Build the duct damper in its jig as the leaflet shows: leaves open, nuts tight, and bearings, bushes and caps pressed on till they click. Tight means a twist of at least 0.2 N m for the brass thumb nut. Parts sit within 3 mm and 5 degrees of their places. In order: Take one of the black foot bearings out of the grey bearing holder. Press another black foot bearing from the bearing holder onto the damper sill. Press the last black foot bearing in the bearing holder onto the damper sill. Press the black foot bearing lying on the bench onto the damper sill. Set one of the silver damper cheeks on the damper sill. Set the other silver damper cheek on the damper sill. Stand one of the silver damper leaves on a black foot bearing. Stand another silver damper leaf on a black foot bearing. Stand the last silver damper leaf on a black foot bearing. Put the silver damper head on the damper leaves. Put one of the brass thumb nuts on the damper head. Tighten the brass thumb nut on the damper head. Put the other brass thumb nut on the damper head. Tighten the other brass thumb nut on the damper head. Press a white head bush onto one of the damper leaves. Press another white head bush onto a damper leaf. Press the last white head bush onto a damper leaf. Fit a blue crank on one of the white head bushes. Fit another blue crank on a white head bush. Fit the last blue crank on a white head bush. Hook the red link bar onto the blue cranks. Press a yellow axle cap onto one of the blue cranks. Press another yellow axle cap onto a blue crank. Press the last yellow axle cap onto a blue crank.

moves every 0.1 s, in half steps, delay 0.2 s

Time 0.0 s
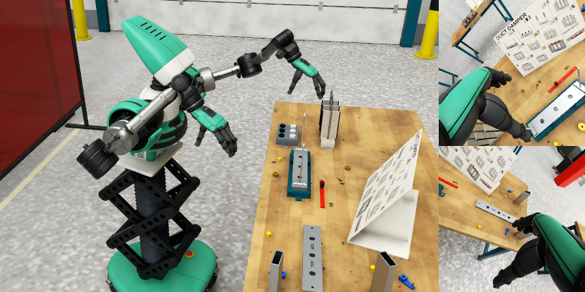C529 R492668550500600500593500463096t515488623i521606624m504606625r487607622l472604602e406673536 L576667652501600500407501537096t515512623i521394624m504394625r487393622l472396602e526666727

hold
R498494501 L498494501
R497480502e504490499 L498480501e502500489
R496464501499500498500e507480500 L496464501499500498500e503496480
R497454500e513474500 L496454501e498486477
R498454501e511468502 L497452502e496478478
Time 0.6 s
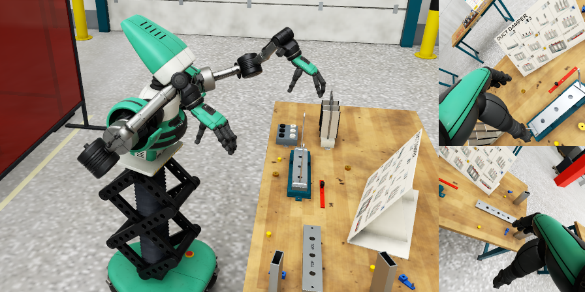C529 R492664550501600500593499463096t515488623i521606624m504606625r487607622l472604602e407671536 L575663652501600499407502536096t515512623i521394624m504394625r487393622l472396602e526666725

R498456501e507462502 L498454501e494470482
R500458500e502460503 L500460500e493468488
R500460500e501462502 L502462499e493468488
R500460500e502462503 L502460499e493466488
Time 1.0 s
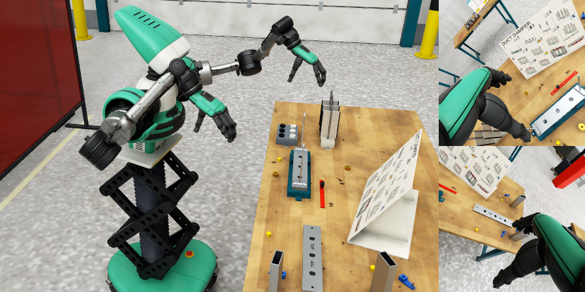C529 R491654551501600500593499463096t515488623i521606624m504606625r487607622l472604602e409663536 L575652652502600499407502536096t515512623i521394624m504394625r487393622l472396602e525660721

R500464500e501464502 L500462500e493468490
R502462499e504464502 L500462500e494468489
R503462500e504464502 L502464499e493470488
R503460500e507464502 L502464499e495472484
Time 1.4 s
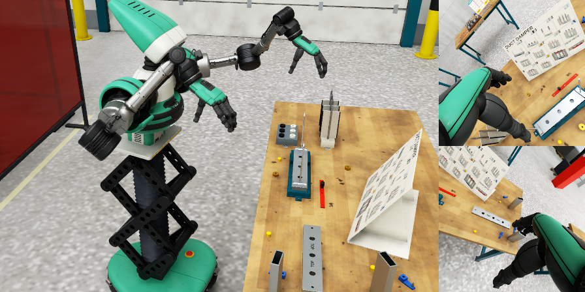C529 R491646550501600500593499463096t515488623i521606624m504606625r487607622l472604602e409655537 L575644652501600499407502536096t515512623i521394624m504394625r487393622l472396602e524652719

R502464499e502464503 L502466499e495472486
R500476500e497470502 L502476499501500502500e495482486
R500490500 Le498498487
hold
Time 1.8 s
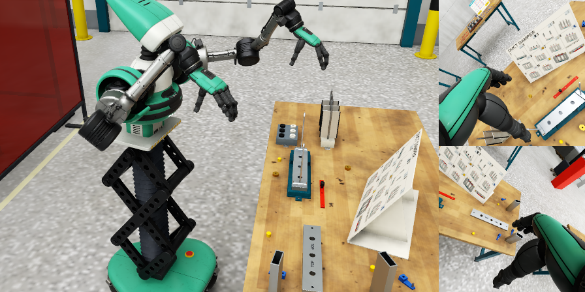C529 R492638550501600500593499463096t515488623i521606624m504606625r487607622l472604602e410648537 L576637652501600499407501536096t515512623i521394624m504394625r487393622l472396602e523647716

hold
L502498499
hold
hold
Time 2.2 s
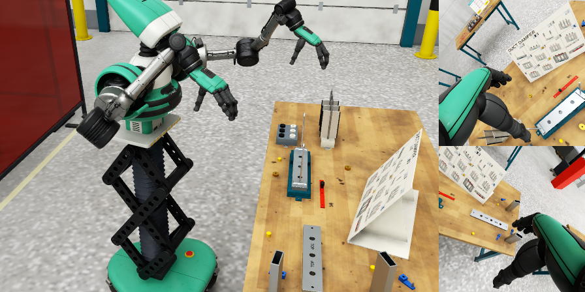C529 R492639550501600500593499463096t515488623i521606624m504606625r487607622l472604602e409648537 L576638652501600500407501536096t515512623i521394624m504394625r487393622l472396602e523648715

R500498503501500502500
R505500506504500499500
R510502513509500496500
R513504520515500494500
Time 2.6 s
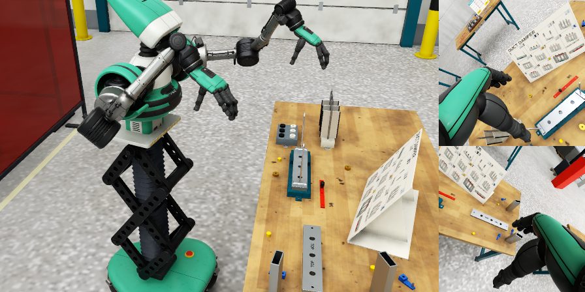C529 R492639551501600501593500463096t515488623i521606624m504606625r487607622l472604602e410648537 L576637652501600500407501536096t515512623i521394624m504394625r487393622l472396602e523648715

R516506528520500493500
R519508536526498491500e488500497
R522506543533500488500e482498499
R523504550542502486500e480502500
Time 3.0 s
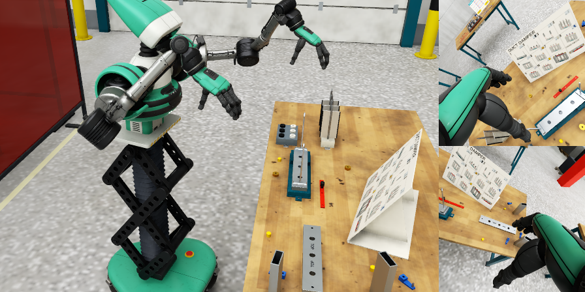C529 R496640557506599515593500464096t515488623i521606624m504606625r487607622l472604602e409648537 L576637652501600500407501536096t515512623i521394624m504394625r487393622l472396602e523648715

R523500558549504486500e480504500
R523496560556506488500e477502500
R523488563566508491500e477504500
R521480562576512491500e474504502
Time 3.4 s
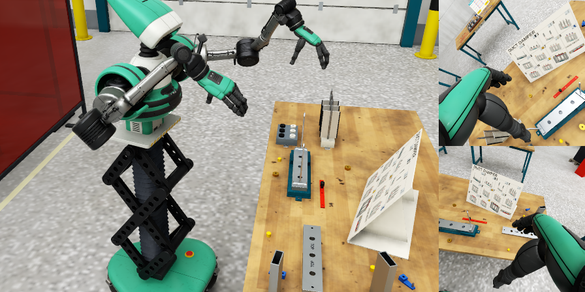C529 R502640570515587547593504462096t515488623i521606624m504606625r487607622l472604602e405649537 L576637652501600500407501536096t515512623i521394624m504394625r487393622l472396602e523648714

R521470557582516493500e471504502
R520458547592520496500e470502503
R520444533601522501500e470502503
R520434513609524505500e468502504
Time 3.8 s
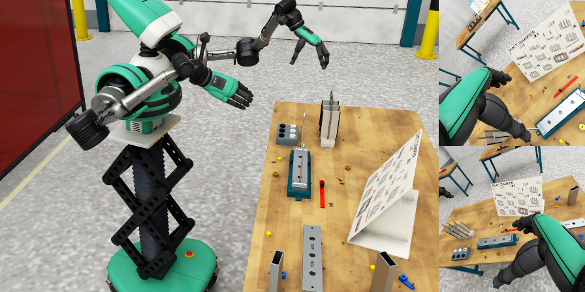C529 R507632584526545585589524461096t515488623i521606624m504606625r487607622l472604602e399650538 L576637652501600500407501536096t515512623i521394624m504394625r487393622l472396602e523648714

R520426490619528508500e466500505
R520422467627528512500e468500507
R518418441634528512500
R513422420638526514500
